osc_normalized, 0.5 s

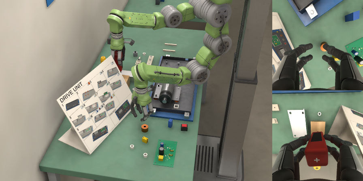R 551 113 183, 0 -2 -100, -1 100 -2, 32, tips 19 -25 145, 18 24 145, -18 26 146, -18 -25 146. L 370 404 76, 0 0 -100, -84 55 0, 27, tips 18 22 146, 18 -21 146, -18 -22 146, -18 22 146. Base. Camera 106 1711 1246, 17 -78 -61, -98 -20 -2

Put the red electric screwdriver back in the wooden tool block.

[0.001, -0.004, -0.053, 0.000, 0.000, 0.000, 0.71, 0.002, -0.148, 0.070, -0.006, 0.196, 0.144, -0.006, 0.213, 0.144, -0.006, -0.207, 0.150, 0.000, 0.000, 0.000, 0.000, 0.000, 0.000, 0.57, 0.000, 0.000, 0.000, 0.000, 0.000, 0.000, 0.000, 0.000, 0.000, 0.000, 0.000, 0.000, 0.000, 0.000, 0.000]
